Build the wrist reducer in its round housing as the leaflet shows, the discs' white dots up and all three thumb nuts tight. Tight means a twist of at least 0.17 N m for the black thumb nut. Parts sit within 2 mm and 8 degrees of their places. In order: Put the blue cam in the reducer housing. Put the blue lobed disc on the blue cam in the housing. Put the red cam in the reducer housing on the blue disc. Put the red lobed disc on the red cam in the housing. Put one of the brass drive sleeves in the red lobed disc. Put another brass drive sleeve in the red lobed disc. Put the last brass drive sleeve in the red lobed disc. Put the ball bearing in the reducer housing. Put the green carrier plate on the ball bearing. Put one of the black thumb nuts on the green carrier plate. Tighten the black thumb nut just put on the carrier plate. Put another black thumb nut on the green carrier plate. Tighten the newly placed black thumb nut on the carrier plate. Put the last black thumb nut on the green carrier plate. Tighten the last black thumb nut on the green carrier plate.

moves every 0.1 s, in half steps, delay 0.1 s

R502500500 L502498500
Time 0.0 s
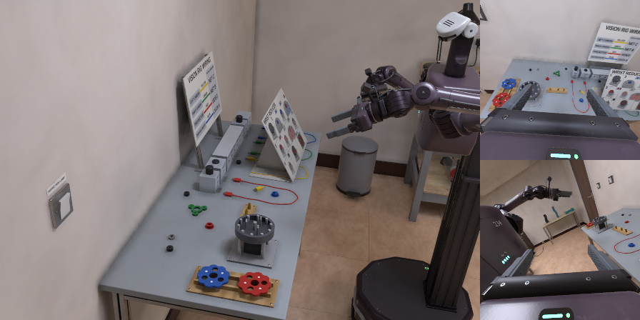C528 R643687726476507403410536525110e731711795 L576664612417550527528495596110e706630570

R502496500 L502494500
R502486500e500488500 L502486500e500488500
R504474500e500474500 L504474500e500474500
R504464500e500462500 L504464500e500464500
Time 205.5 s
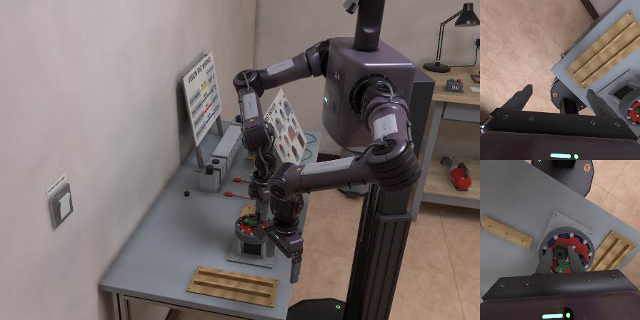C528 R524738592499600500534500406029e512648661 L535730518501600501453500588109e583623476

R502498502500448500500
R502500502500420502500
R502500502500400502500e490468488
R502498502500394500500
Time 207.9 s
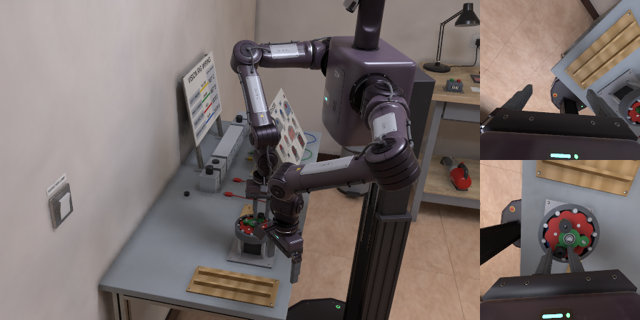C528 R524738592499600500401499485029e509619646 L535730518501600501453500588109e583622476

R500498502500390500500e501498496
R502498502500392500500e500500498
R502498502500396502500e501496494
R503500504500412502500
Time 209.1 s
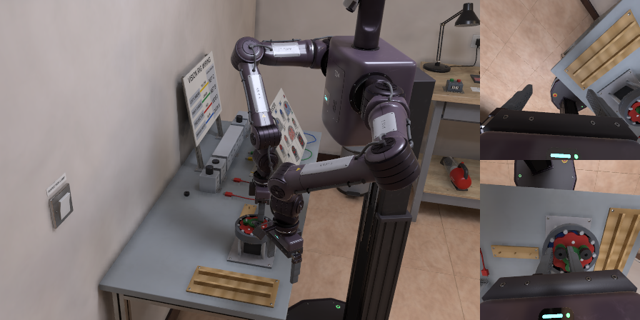C528 R524738591499600500493499400023e510615642 L535730518501600501453500588109e583622476

hold
hold
R501498504500500500493
R501498504500500500504
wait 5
R503498504500526500500
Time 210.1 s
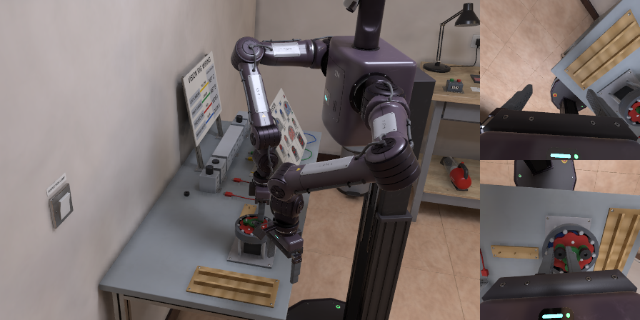C528 R524738591499600499493499400022e510615643 L535730518501600501453500588109e583622476

R503498504500556500500
R503498504500580500500
R503498504500598500500
R503498504498608498500
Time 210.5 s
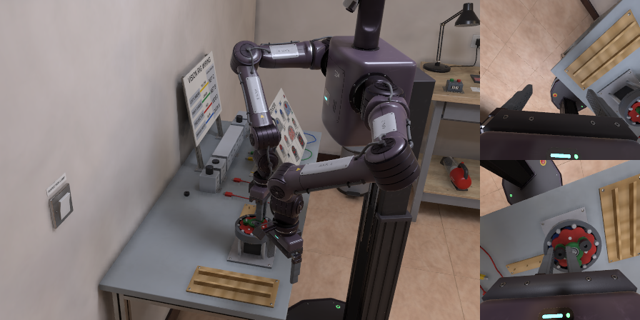C528 R524738591499600500448499415022e509619645 L535730518501600501453500588109e583622476

R503498506498610498500
R503498506500608500500
R503498506500608500500
R503498506500608498500
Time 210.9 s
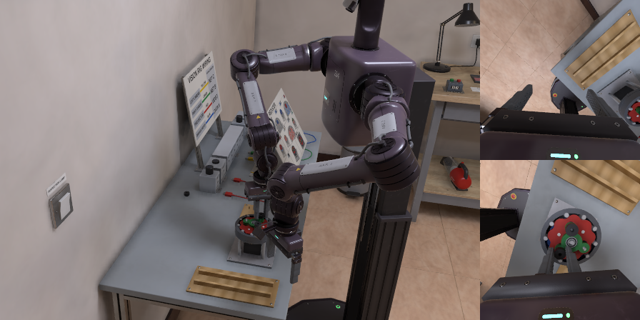C528 R524738591499600499402499481022e508628652 L535730518501600501453500588109e583622476

R503498506500608498500
R503498506500608500500
R503498506500608500500
R503498506500608498500e506530509
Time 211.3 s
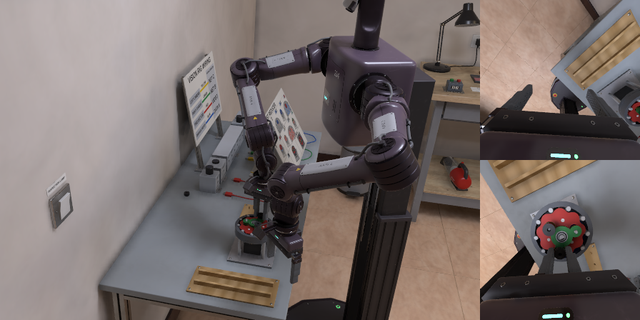C528 R524738591499600499419500559022e509636656 L535730518501600501453500588109e583622476

R505498505500610498500
R505498505500610500500e506526509
R505498505500608498500e502508502
R505498505498608498500e500496498
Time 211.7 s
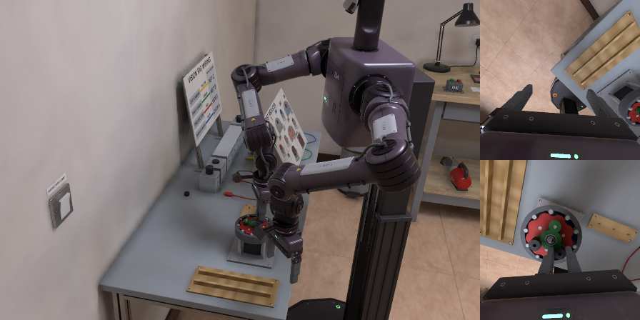C528 R524738591499600499500501600022e511643659 L535730518501600501453500588109e583623476

R505498505500608500500e500500498
R505498503500608500500e499500496
R505498503500610498500e501502496
R505498503500610498500e500500498
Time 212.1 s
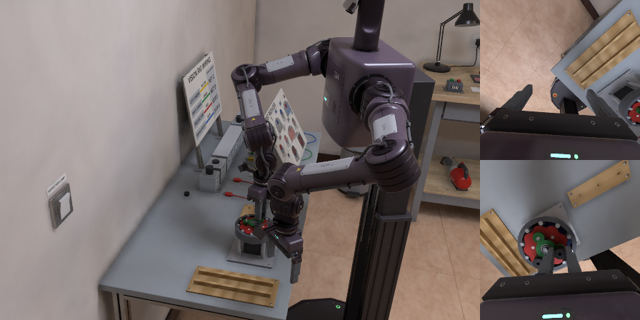C528 R524738591499600500566501575022e510642659 L535730518501600501453500588109e583623476

R505498503498608498500e500502502
R505498503498608500500e499496496
R503498504500608500500e502504498
R503498504500608498500e499498496
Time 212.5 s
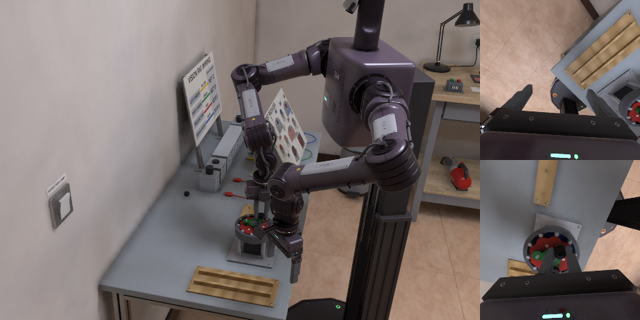C528 R524738592499600499600501491022e511643659 L535730518501600501453500588109e583622476

R503498504500608498500e500502500
R503498504500608498500e500500498
R503498504498606500500e502504500
R503498504500588500500
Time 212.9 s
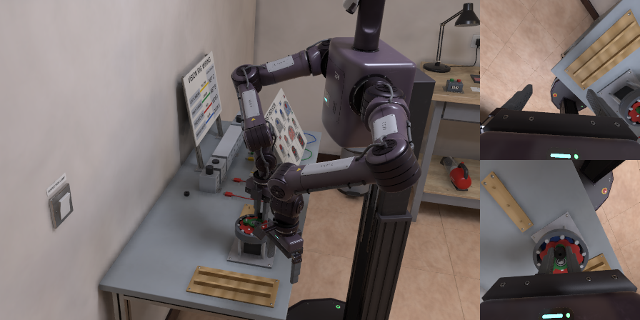C528 R524738592499600500569500427022e511643659 L535730518501600501453500588109e583623476

R503498504500566498510
R503498504500536500507
R503498504500512500500
hold
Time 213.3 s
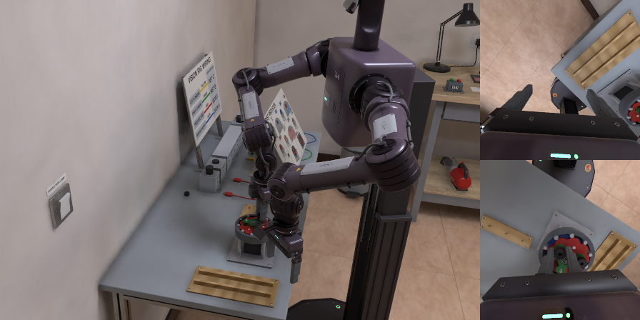C528 R524738592499600500534500406026e512646660 L535730518501600501453500588109e583622476

hold
hold
hold
hold
R500500502498474500500
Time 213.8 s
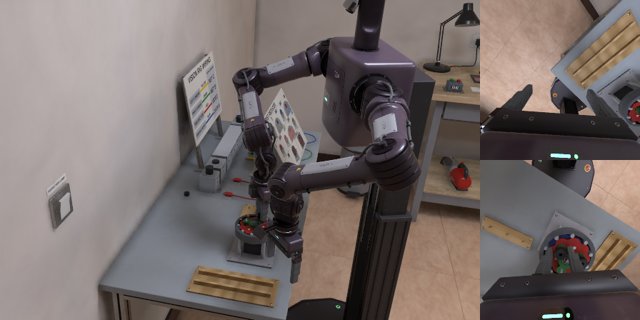C528 R524738592500600500534500406029e512646660 L535730518501600501453500588109e583622476

R500500502500444500500e493480493
R502498502500420502500
R502498502500402502500
R502498502500394500500e491466483
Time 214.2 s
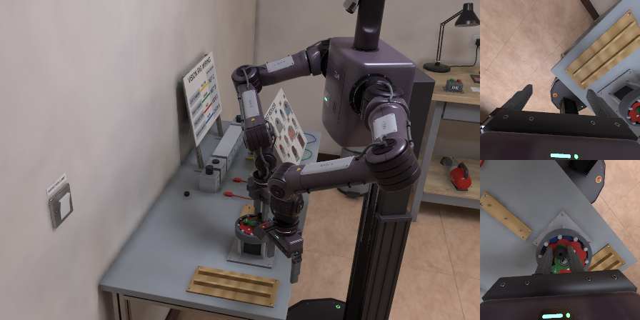C528 R524738592499600500566500425029e511643659 L535730518501600501453500588109e583622476

R502498502500392500500
R500498502500390502500
R503498504500392502500e496464476
R503498504502392500500
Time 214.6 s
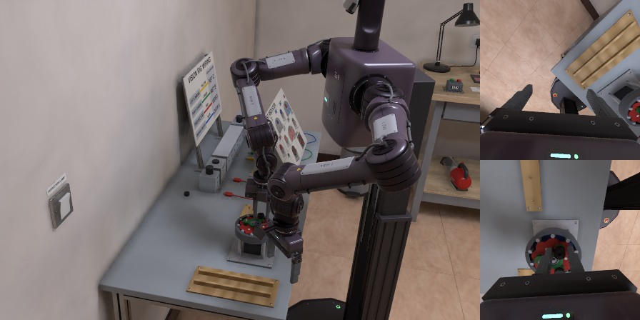C528 R524738592499600499600501498029e509636656 L535730518501600501453500588109e583623476

R500498502500392500500
R500500502500392500500
R502498502500392502500e501462471
R502498502500392502500
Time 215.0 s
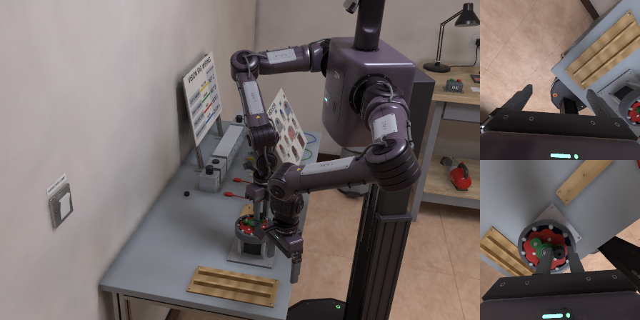C528 R524738592500600500569501572029e508628652 L535730518501600501453500588109e583622476

R502498502500392500500
R503500504500392500500
R501498504500392502500e502486487
R500498502500392502500e500498498
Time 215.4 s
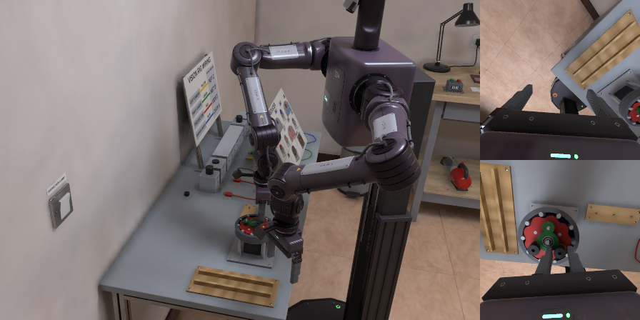C528 R524738592499600499494500600029e509620646 L535730518501600501453500588109e583622476

R502498502500392500500e500502498
R502498502500392500500e500500498
R502500502500390500500e500502498
R500500502500390502500e498504502
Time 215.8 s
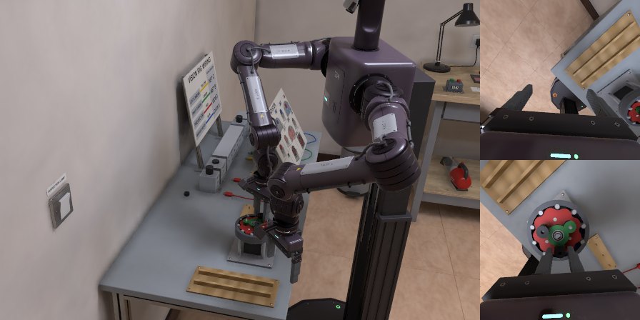C528 R524738592499600499422500563029e509619646 L535730518501600501453500588109e583622476

R500498502500392502500e500500498
R502498502500392500500e501498494
R502498502500392500500e500504498
R503500504500392502500e498508502
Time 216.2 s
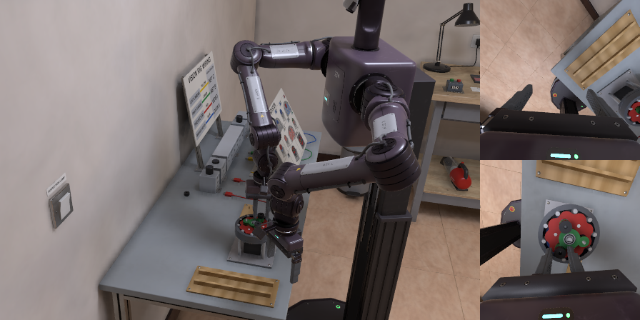C528 R524738592500600499403499475029e509619646 L535730518501600501453500588109e583622476

R503500504500392502500e500500498
R500498502502392500500e501496494
R500498502502394500500
R502498502500412500500e505484483
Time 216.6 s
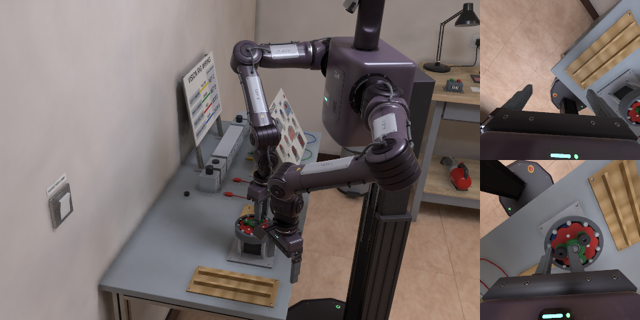C528 R524738592499600500453500412029e509618644 L535730518501600501453500588109e583623476

R502498502500434500500
R502498502500464500500
hold
hold
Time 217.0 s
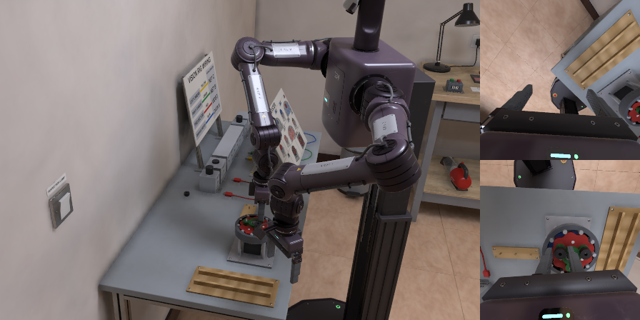C528 R524738592499600500492500400029e510615642 L535730518501600501453500588109e583623476

R500500502498500500489
hold
hold
hold
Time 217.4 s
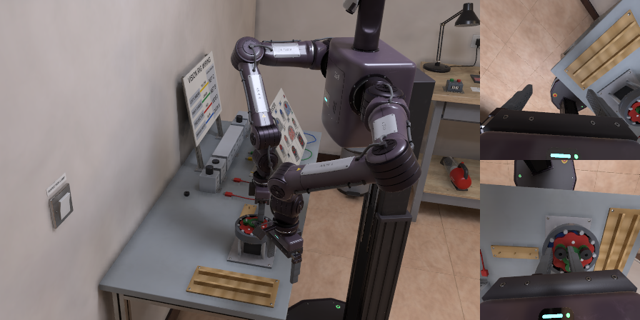C528 R524738592499600499493499400027e510615643 L535730518501600501453500588109e583623476

R503498504500500500493
hold
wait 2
R503498504500526500500
R503498504500556500500
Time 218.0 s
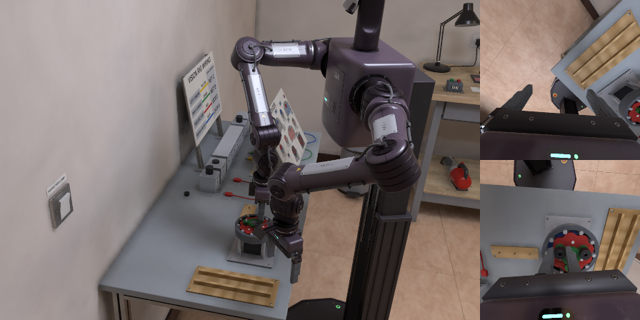C528 R524738591500600499493499400022e510615643 L535730518501600501453500588109e583623476

R503498504500582500500
R503498504500598500500
R503498504500606498500
R503498504498610498500
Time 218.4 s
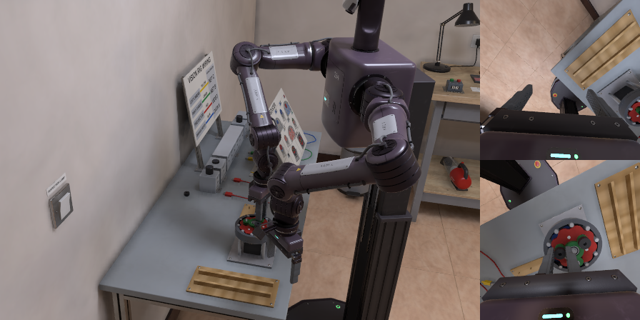C528 R524738591499600500440499420022e508621647 L535730518501600501453500588109e583623476

R503498506500610500500
R503498506500608500500
R503498506500608500500
R503498506500608498500
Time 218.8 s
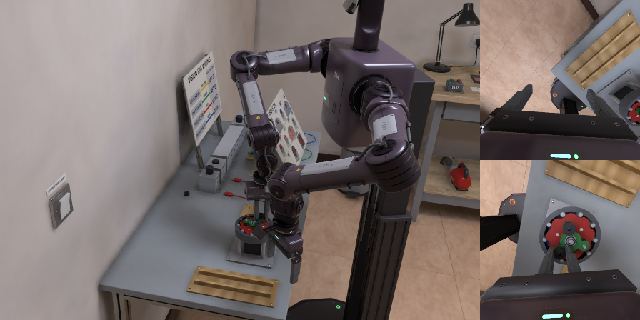C528 R524738591499600499400499491022e508630653 L535730517501600501453500588109e583623476

R503498506498610498500
R503500506500608500500
R503500506500608500500
R503500506500608498500e508528511
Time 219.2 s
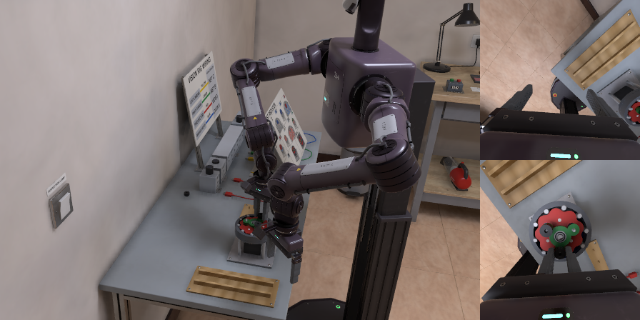C528 R524738591499600499426500567022e509638657 L535730518501600501453500588109e583623476

R505500505500608498500e505520507
R505500505500608498500e502508502
R505500505500608498500e502506500
R505500505500608500500e502504498
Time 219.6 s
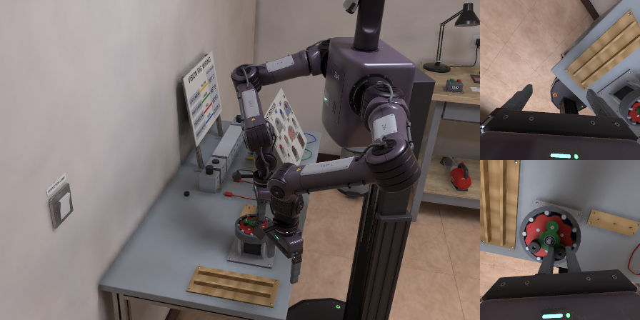C528 R524738591499600499500501600022e511642659 L535730518501600501453500588109e583623476

R505500503500610500500e500502500
R505500503500610498500e500500498
R505500503498608498500e500498498
R503500504498608500500e500500498
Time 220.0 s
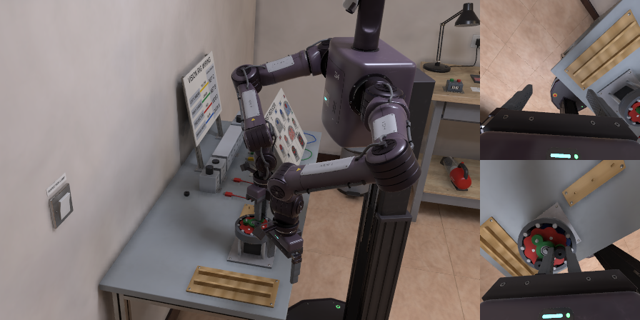C528 R524738591499600499581501559022e511643659 L535730518501600501453500588109e583622476

R503500504500608500500e499498496
R503500504500608498500e502502498
R503500504500608498500e500500500
R503500504500608498500e500502500
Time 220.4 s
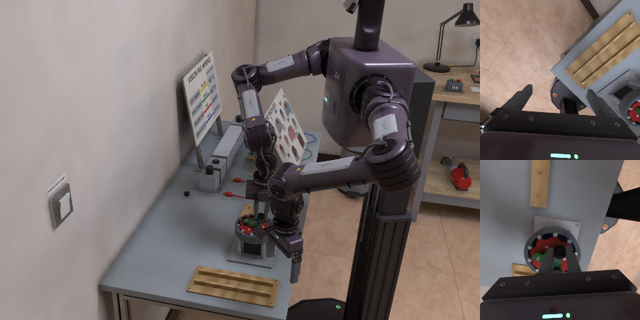C528 R524738591499600499600501491022e511643659 L535730518501600501453500588109e583622476

R503500504500608500500
R503500504500606500500
R503500504498590500500
R503500504498566500510
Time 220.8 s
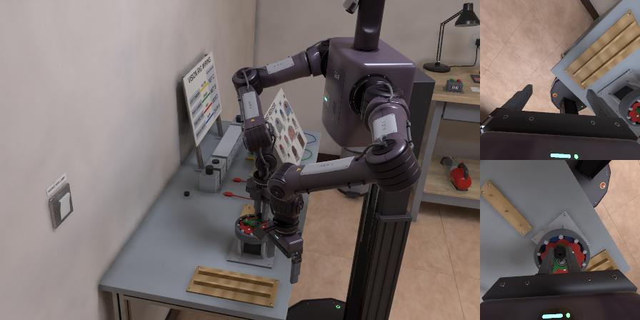C528 R524738591499600500561500421022e512646660 L535730518501600501453500588109e583623476

R503498504500536498507
hold
hold
hold
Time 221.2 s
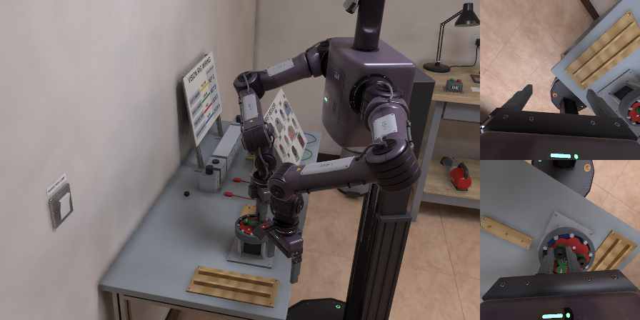C528 R524738591499600500534500406022e513649661 L535730518501600501453500588109e583622476

hold
hold
hold
hold
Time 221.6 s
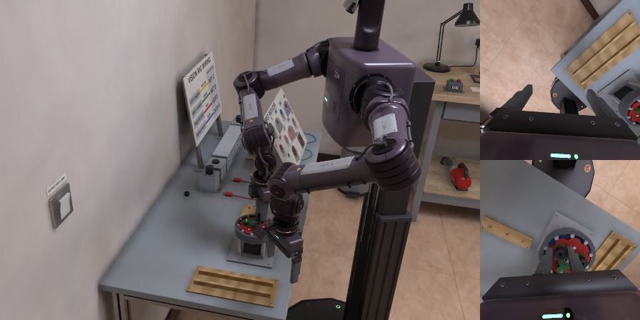C528 R524738592500600500534500406029e513649661 L535730518501600501453500588109e583622476

R502500502500474502500e495488495
R503500504500446502500
R502498502500420500500e485460487
R500498502500402500500e482444479
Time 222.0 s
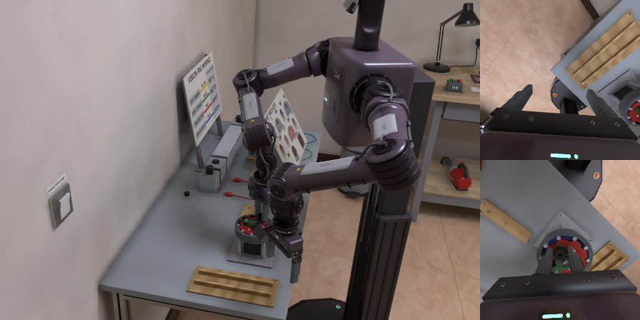C528 R524739592499600500559500419029e512647661 L535730518501600501453500588109e583622476

R500498502500394500500
R502498502500392500500
R502498502500390500500
R503498504500392502500
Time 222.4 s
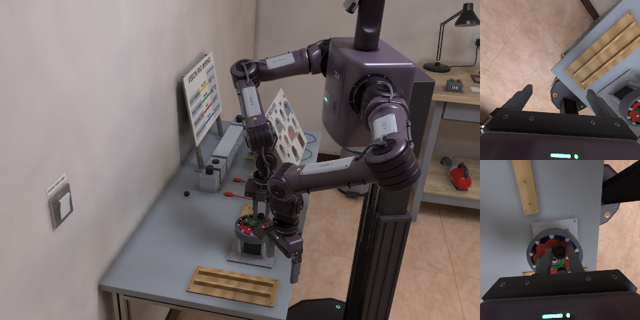C528 R524738592500600500600500498029e509636656 L535730518501600501453500588109e583622476

R502498502500392502500
R500500502500392500500
R502500502500390500500e498462476
R502498502500392502500
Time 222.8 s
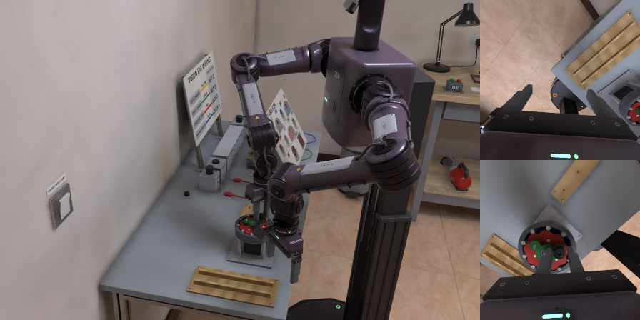C528 R524739592500600499569501572029e508629652 L535730518501600501453500588109e583622476

R502498502500392502500
R501498504500392500500
R501498504500392500500e504460469
R500498502500392502500e504474477
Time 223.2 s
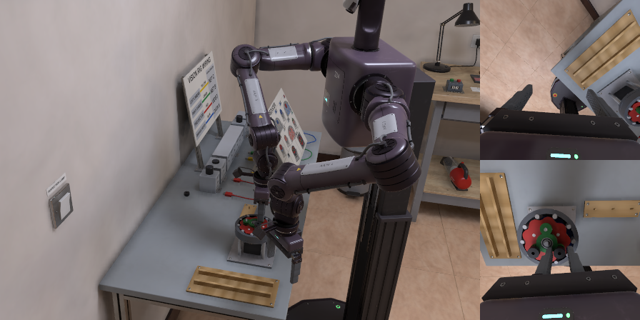C528 R524738592500600499504501600029e508623648 L535730518501600501453500588109e583622476

R502498502500392502500e500496492
R502498502500392500500e498504502
R500498502500392500500e500500498
R503500504500392502500e500500498
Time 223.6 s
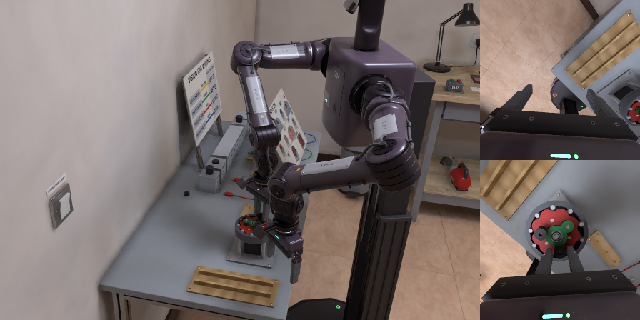C528 R524738592500600499422500563029e509619646 L535730518501600501453500588109e583622476

R502498502500390502500e500502498
R502498502500390500500e498504502
R500498502500392500500e500500498
R500500502500392502500e500500498
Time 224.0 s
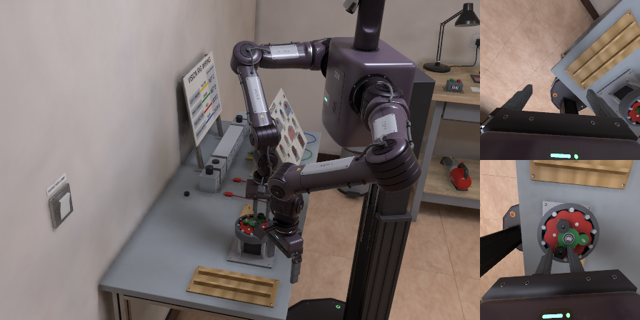C528 R524738592500600499400499495029e509620646 L535730518501600501453500588109e583623476

R502500502500392502500e500504498
R502498502502392500500e501496494
R500498502502392500500e501498494
R502500502500394500500
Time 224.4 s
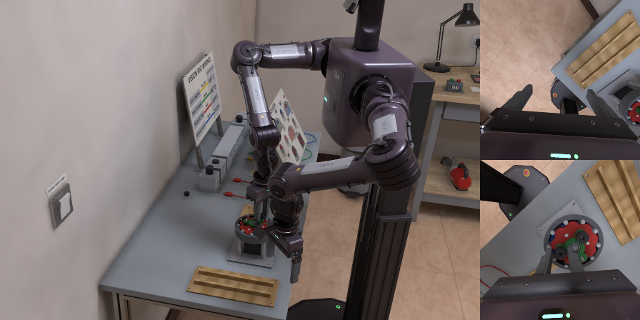C528 R524738592499600500436499423029e509619645 L535730518501600501453500588109e583623476

R503500504500412500500
R503498504500434502500
R502498502500464500500
hold
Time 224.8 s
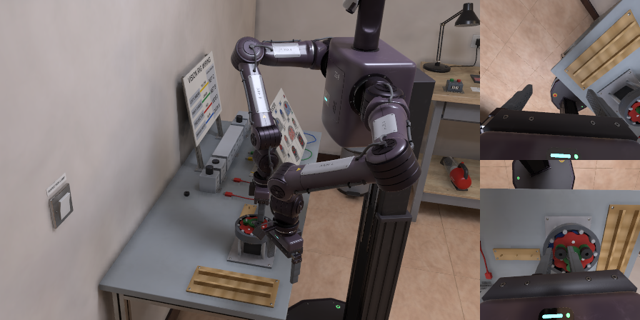C528 R524738592499600500491500400029e510615642 L535730518501600501453500588109e583622476

hold
R501498504500500500489
hold
hold
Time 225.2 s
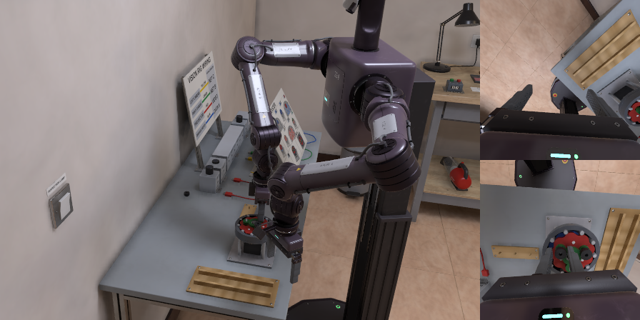C528 R524738592500600500493500400029e510615642 L535730518501600501453500588109e583622476

hold
hold
hold
hold
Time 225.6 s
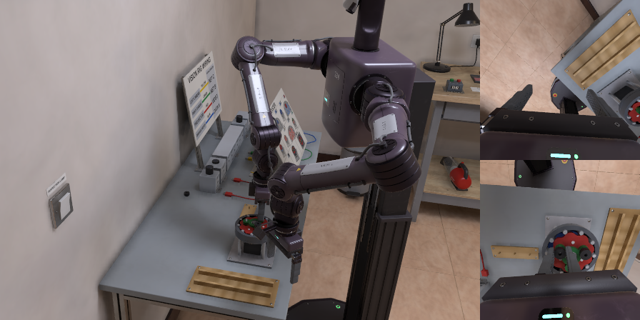C528 R524738591500600499492499400022e510615642 L535730518501600501453500588109e583622476

R503500504500500500494
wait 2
R503500504500526500500
R503500504500556500500
R503500504500580500500
R503500504498598500500
